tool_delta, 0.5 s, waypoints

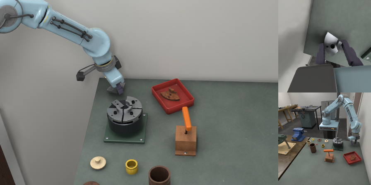R -134 1030 1177, 21 97 12, 47 0 -88, 40. Camera 1058, -3 68 74, 100 5 0

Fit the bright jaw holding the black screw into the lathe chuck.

R489579394503500487490
